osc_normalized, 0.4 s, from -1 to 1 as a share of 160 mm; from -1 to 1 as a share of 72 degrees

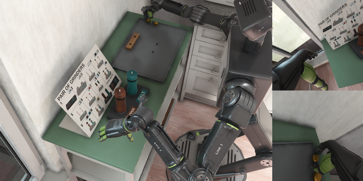R 556 -660 812, -2 -1 -100, 65 -76 0, 39, tips 15 20 124, 24 74 125, 6 74 125, -10 40 66, -21 39 60. L 475 368 1025, 0 0 -100, -100 0 0, 96, tips 15 12 123, 21 -106 124, 4 -106 125, -13 -107 122, -28 -104 102. Base. Camera 260 935 2085, 15 -60 -78, -97 -23 0

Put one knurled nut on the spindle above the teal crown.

[0.001, -0.002, -0.004, 0.000, 0.000, 0.000, 0.36, -0.001, 0.039, -0.001, 0.000, -0.032, 0.000, 0.000, -0.040, -0.001, 0.000, 0.000, 0.000, 0.000, 0.000, 0.000, 0.000, 0.000, 0.000, 0.000, 0.000, 0.000, -1.00, 0.000, 0.000, 0.000, 0.000, 0.000, 0.000, 0.000, 0.000, 0.000, 0.000, 0.000, 0.000, 0.000, 0.000, 0.000, 0.000, 0.000, 0.000]
